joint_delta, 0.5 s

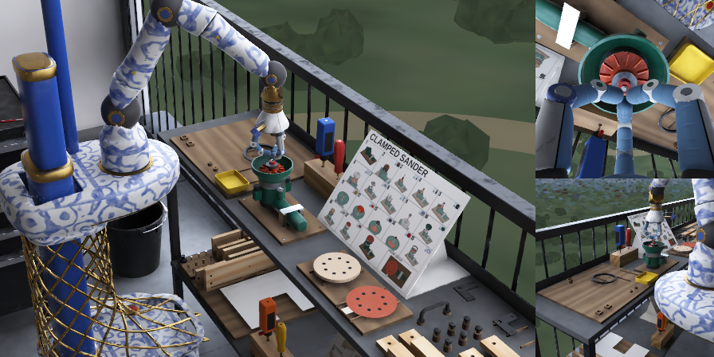R joints 34 21 -2 107 1 52 -126, 412 -246 173, 0 1 -100, 0 100 1, 5, tips 0 -10 132, 9 5 131, -9 5 132. Torso joints 515. Base. Camera -596 -2048 1298, 42 76 -50, 88 -48 0

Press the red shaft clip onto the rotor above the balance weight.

R500509501506500486500499t500500501i500500501m500501501 B500500500
